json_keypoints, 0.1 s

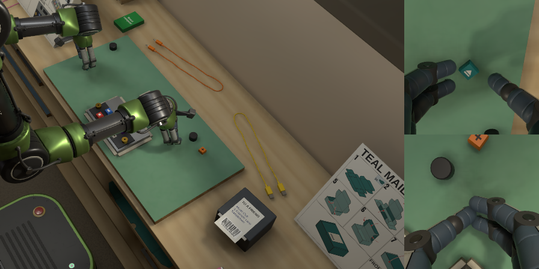R 526 -204 60, 23 -17 -96, -64 -77 -2, 0, tips 0 -4 145, 12 6 146, -12 6 146. L 456 211 55, 0 0 -100, 11 99 0, 33, tips 0 26 146, 12 -24 147, -12 -24 147. Base. Camera -6 -851 1215, 42 42 -80, 80 -60 10
{"right": {"points": [498.7, -184.1, 175.5, 532.4, -196.7, 60.6, 519.6, -212.0, 60.3], "thumb": [0.0, -3.5, 144.6], "index": [11.5, 6.2, 146.3], "middle": [-11.5, 6.1, 146.1]}, "left": {"points": [456.1, 211.4, 175.5, 458.6, 237.7, 55.4, 453.0, 184.7, 55.5], "thumb": [0.0, 26.0, 146.1], "index": [11.5, -24.3, 146.7], "middle": [-11.5, -24.4, 146.9]}, "base": [0.0, 0.0, 0.000]}

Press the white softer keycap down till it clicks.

{"right": {"points": [502.9, -189.3, 174.2, 537.0, -202.0, 59.4, 524.1, -217.4, 59.0], "thumb": [0.0, -1.6, 143.7], "index": [11.5, 4.7, 145.9], "middle": [-11.5, 4.8, 145.6]}, "left": {"points": [456.0, 211.6, 175.5, 458.5, 237.9, 55.4, 452.8, 184.8, 55.5], "index": [11.5, -24.4, 146.6], "middle": [-11.5, -24.5, 146.9]}}
